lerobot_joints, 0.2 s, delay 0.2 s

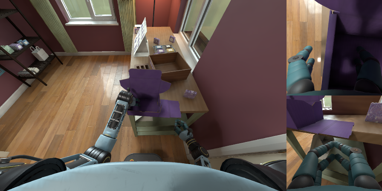R joints -34 -4 18 91 113 -40 -32, 368 -247 792, 91 32 -25, 33 -94 0, 0, tips 19 -6 131, 19 6 132, -19 8 131, -19 -4 131. L joints 7 -8 -18 93 -11 -81 110, 500 93 840, 37 -2 -93, 4 -100 4, 108, tips 19 62 131, 19 -62 131, -19 -62 131, -19 63 131. Torso joints 786. Base. Head 0 54. Camera 122 0 1477, 58 0 -81, 0 -100 0
{"right_j1.pos": -33.7, "right_j2.pos": -3.7, "right_j3.pos": 17.6, "right_j4.pos": 91.3, "right_j5.pos": 113.2, "right_j6.pos": -40.3, "right_j7.pos": -31.8, "right_grip.pos": 0, "right_thumb_x.pos": 18.6, "right_thumb_y.pos": -5.8, "right_thumb_z.pos": 131.5, "right_index_x.pos": 18.6, "right_index_y.pos": 6.3, "right_index_z.pos": 131.8, "right_middle_x.pos": -18.6, "right_middle_y.pos": 8.2, "right_middle_z.pos": 131.0, "right_ring_x.pos": -18.6, "right_ring_y.pos": -4.3, "right_ring_z.pos": 130.9, "left_j1.pos": 7.0, "left_j2.pos": -7.7, "left_j3.pos": -17.7, "left_j4.pos": 92.7, "left_j5.pos": -10.8, "left_j6.pos": -80.6, "left_j7.pos": 110.2, "left_grip.pos": 96, "left_thumb_x.pos": 18.5, "left_thumb_y.pos": 62.1, "left_thumb_z.pos": 130.9, "left_index_x.pos": 18.6, "left_index_y.pos": -61.7, "left_index_z.pos": 131.2, "left_middle_x.pos": -18.6, "left_middle_y.pos": -61.9, "left_middle_z.pos": 131.3, "left_ring_x.pos": -18.6, "left_ring_y.pos": 62.7, "left_ring_z.pos": 131.4, "t1.pos": 786.4, "forward.pos": 0.0, "left.pos": 0.0, "turn_left.pos": 0.0, "pan.pos": 0.1, "tilt.pos": 54.5}

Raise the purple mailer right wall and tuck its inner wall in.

{"right_j1.pos": -33.1, "right_j2.pos": 1.8, "right_j3.pos": 13.9, "right_j4.pos": 97.1, "right_j5.pos": 107.5, "right_j6.pos": -34.6, "right_j7.pos": -20.4, "right_grip.pos": 0, "right_thumb_x.pos": 18.6, "right_thumb_y.pos": -2.7, "right_thumb_z.pos": 129.3, "right_index_x.pos": 18.6, "right_index_y.pos": 0.3, "right_index_z.pos": 128.8, "right_middle_x.pos": -18.6, "right_middle_y.pos": 3.4, "right_middle_z.pos": 128.9, "right_ring_x.pos": -18.6, "right_ring_y.pos": 1.0, "right_ring_z.pos": 128.5, "left_j1.pos": 7.2, "left_j2.pos": -7.7, "left_j3.pos": -18.8, "left_j4.pos": 91.3, "left_j5.pos": -12.7, "left_j6.pos": -80.2, "left_j7.pos": 110.9, "left_grip.pos": 97, "left_thumb_x.pos": 18.5, "left_thumb_y.pos": 62.3, "left_thumb_z.pos": 130.8, "left_index_x.pos": 18.6, "left_index_y.pos": -62.1, "left_index_z.pos": 131.1, "left_middle_x.pos": -18.6, "left_middle_y.pos": -62.3, "left_middle_z.pos": 131.2, "left_ring_x.pos": -18.6, "left_ring_y.pos": 56.5, "left_ring_z.pos": 132.4, "t1.pos": 785.9, "forward.pos": 0.0, "left.pos": -0.1, "turn_left.pos": 0.0, "pan.pos": 0.0, "tilt.pos": 54.5}
